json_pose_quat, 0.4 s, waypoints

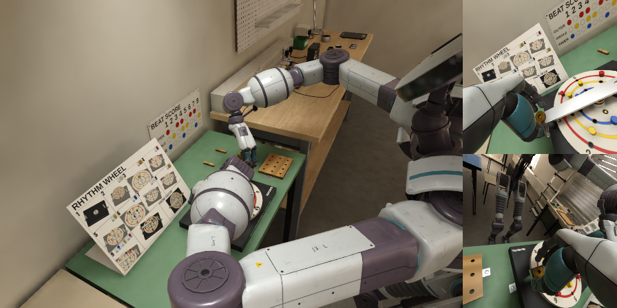R 674 -155 139, 0 1 -100, -70 71 1, 36, tips 21 30 153, 34 86 155, 9 87 154. L 678 144 137, 0 -2 -100, -100 -9 0, 36, tips 21 -30 153, 34 -86 155, 10 -86 155. Base. Camera 246 748 923, 39 -70 -60, -89 -46 -4
{"right": {"position": [0.674, -0.155, 0.139], "rotation": [0.004, -0.380, 0.925, 0.006], "gripper": 0.036, "thumb": [0.021, 0.030, 0.153], "index": [0.034, 0.086, 0.155], "middle": [0.009, 0.087, 0.154]}, "left": {"position": [0.678, 0.144, 0.137], "rotation": [0.006, 0.737, -0.676, 0.005], "gripper": 0.036, "thumb": [0.021, -0.030, 0.153], "index": [0.034, -0.086, 0.155], "middle": [0.010, -0.086, 0.155]}, "base": [0.000, 0.000, 0.000]}

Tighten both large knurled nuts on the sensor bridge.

{"right": {"position": [0.676, -0.154, 0.139], "rotation": [-0.003, -0.695, 0.719, 0.001], "thumb": [0.022, 0.029, 0.153]}, "left": {"position": [0.678, 0.142, 0.136], "rotation": [-0.003, 0.880, -0.474, 0.001]}}
